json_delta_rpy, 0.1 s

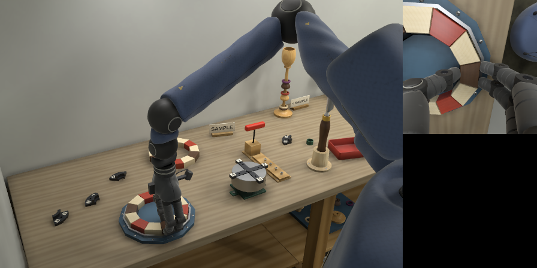R 688 -149 862, 0 0 -100, -93 36 1, 29, tips 0 -27 177, 15 25 177, -15 25 178. Base. Camera -27 530 1717, 57 -66 -49, -76 -65 0

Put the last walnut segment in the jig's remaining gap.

{"arm": {"position": {"x": -0.7, "y": 0.3, "z": 2.0}, "grip": 0.21, "thumb": {"thumb_x": 0.0, "thumb_y": -1.3, "thumb_z": 0.1}, "index": {"index_x": 0.0, "index_y": 1.2, "index_z": 0.0}, "middle": {"middle_x": 0.0, "middle_y": 1.2, "middle_z": 0.0}}}
